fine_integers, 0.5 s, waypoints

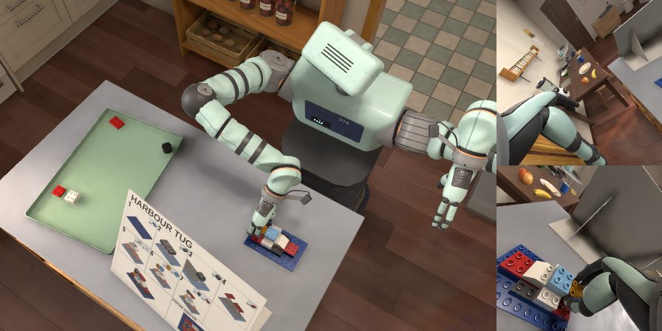R 513 -23 57, 1 1 -100, 98 -20 0, 24, tips 14 21 104, 17 58 105, 3 57 105. L 370 330 335, 0 0 -100, -97 -26 0, 81, tips 13 10 103, 18 -89 104, 3 -90 105. Base. Camera 945 186 1199, -44 -26 -86, -51 86 0
51258,-2332,5667,-24307,-19828,-193,2409,1378,2084,10407,1738,5770,10521,270,5736,10472,37008,33048,33546,24889,-19120,-6,8060,1277,1032,10332,1781,-8902,10426,345,-8952,10525,0,0,0

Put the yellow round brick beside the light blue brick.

51186,-2316,4854,-24189,-19994,-273,910,1558,4528,9510,1680,4059,9988,338,4847,10164,36976,33050,33560,24894,-19123,-10,8060,1269,1030,10332,1783,-8902,10426,345,-8952,10525,9,19,-4
